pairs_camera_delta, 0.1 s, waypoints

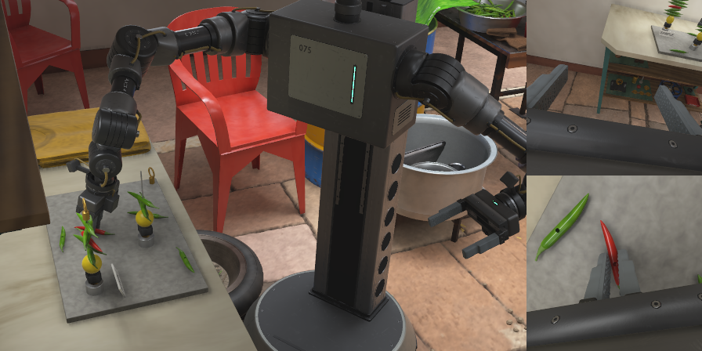R -402 122 1739, -26 78 57, 33 -48 81, 11. L 371 119 1455, -89 42 -16, -36 -45 82, 110. Camera 1040, 2 -86 -52

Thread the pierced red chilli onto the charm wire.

R: position x=+0 y=-1 z=+0 rotation rx=-0.2 ry=-0.5 rz=-0.1 grip=-3 | L: position x=+1 y=+0 z=-1
